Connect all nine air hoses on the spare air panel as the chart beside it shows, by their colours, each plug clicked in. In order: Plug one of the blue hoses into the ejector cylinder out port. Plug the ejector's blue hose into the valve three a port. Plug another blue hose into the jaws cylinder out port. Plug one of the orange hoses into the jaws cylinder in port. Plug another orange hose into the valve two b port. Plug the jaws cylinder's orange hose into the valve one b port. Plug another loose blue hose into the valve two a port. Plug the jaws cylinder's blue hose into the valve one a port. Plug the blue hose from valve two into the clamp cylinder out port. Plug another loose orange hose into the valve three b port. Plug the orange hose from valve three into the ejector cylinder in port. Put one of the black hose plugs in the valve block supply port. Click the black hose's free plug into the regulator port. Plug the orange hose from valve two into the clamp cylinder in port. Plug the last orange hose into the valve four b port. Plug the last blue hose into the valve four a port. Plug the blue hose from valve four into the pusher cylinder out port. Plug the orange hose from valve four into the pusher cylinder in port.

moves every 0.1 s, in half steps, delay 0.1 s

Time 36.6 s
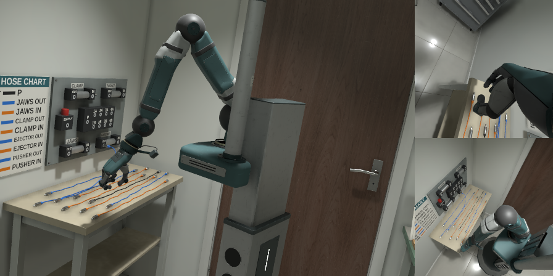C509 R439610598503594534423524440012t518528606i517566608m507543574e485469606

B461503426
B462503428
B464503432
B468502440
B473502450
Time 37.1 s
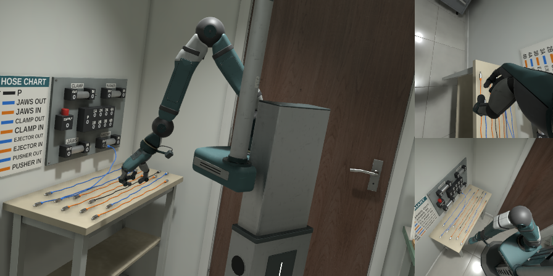C509 R454610611511594532410523462012t518528606i517566608m507543574e500469607

B479502461
B486501475
R500500500 B494501491
B504501495
B515501490
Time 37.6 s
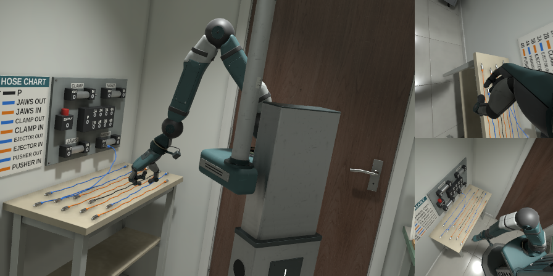C509 R459610615514594531407523470012t518528606i517566608m507543574e505469607

B527500480
B539500470
B548499463
B555498457
B560498454
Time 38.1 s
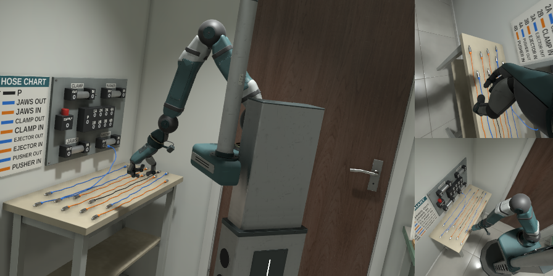C509 R453610646517594529405524481012t518528606i517566608m507543574e498469633

B563498454
B563498453
B562497453
B556498457
B548498464
